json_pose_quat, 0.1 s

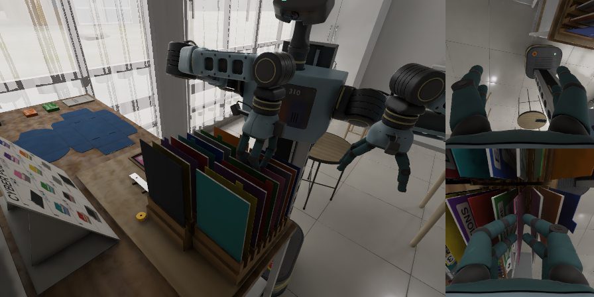R 421 49 242, 10 -2 -99, -98 18 -10, 7, tips 19 -12 131, 19 12 131, -19 12 131, -19 -12 131. L 273 299 233, 0 0 -100, 0 -100 0, 112, tips 19 66 131, 19 -66 131, -19 -66 131, -19 66 131. Base. Camera 854 209 576, -72 -42 -55, -53 85 5
{"right": {"position": [0.421, 0.049, 0.242], "rotation": [0.034, -0.640, 0.767, -0.038], "gripper": 0.007, "thumb": [0.019, -0.012, 0.131], "index": [0.019, 0.012, 0.131], "middle": [-0.019, 0.012, 0.131], "ring": [-0.019, -0.012, 0.131]}, "left": {"position": [0.273, 0.299, 0.233], "rotation": [0.000, 1.000, 0.000, -0.001], "gripper": 0.112, "thumb": [0.019, 0.066, 0.131], "index": [0.019, -0.066, 0.131], "middle": [-0.019, -0.066, 0.131], "ring": [-0.019, 0.066, 0.131]}, "base": [0.000, 0.000, 0.000]}

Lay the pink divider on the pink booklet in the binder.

{"right": {"gripper": 0.000, "thumb": [0.019, -0.008, 0.131], "index": [0.019, 0.007, 0.131], "middle": [-0.019, 0.007, 0.131], "ring": [-0.019, -0.007, 0.131]}}
